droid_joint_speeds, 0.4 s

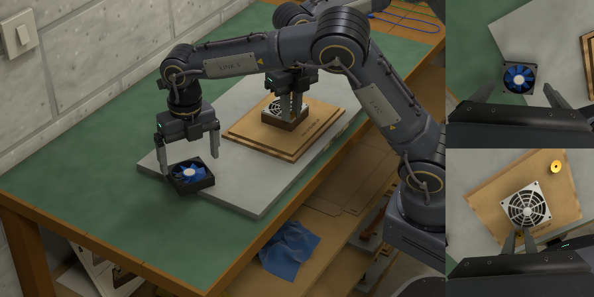R joints -43 62 25 57 -32 84 -98, 398 224 82, 0 0 -100, -24 -97 0, 18. L joints 21 23 -9 75 -15 73 -45, 452 485 74, 0 0 -100, -33 -94 0, 104. Torso joints 425. Base. Camera -466 1275 986, 58 -56 -59, -71 -70 -4

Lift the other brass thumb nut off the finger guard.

[0.08, 0.03, 0.22, 0.00, -0.18, 0.06, -1.22, 1.00, 0.00, 0.00, 0.00, 0.00, 0.00, 0.00, 0.00, 0.05, 0.000, 0.000, 0.000, 0.000]
